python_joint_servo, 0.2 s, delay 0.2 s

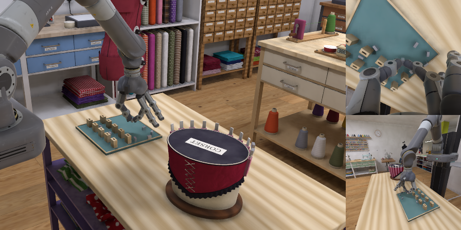R joints -28 54 -12 85 1 48 55, 647 215 857, 1 0 -100, 55 -84 1, 2, tips 0 -15 175, 30 107 171, 0 10 177, -30 104 173. Torso joints 820. Base. Camera -200 -898 1520, 63 65 -42, 73 -68 4
arm.servo_j([-0.492, 0.946, -0.205, 1.489, 0.026, 0.842, 0.960])
arm.gripper.move(0.002)
arm.move_thumb(0.000, -0.015, 0.175)
arm.move_index(0.030, 0.107, 0.171)
arm.move_middle(0.000, 0.010, 0.177)
arm.move_ring(-0.030, 0.104, 0.173)
torso.move(0.820)
base.move(0.000, 0.000, 0.000)

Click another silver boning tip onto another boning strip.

arm.servo_j([-0.346, 0.827, -0.184, 1.581, -0.022, 0.880, 0.738])
arm.gripper.move(0.000)
arm.move_thumb(0.000, 0.001, 0.168)
arm.move_index(0.030, 0.105, 0.172)
arm.move_middle(0.000, -0.014, 0.165)
arm.move_ring(-0.030, 0.108, 0.170)
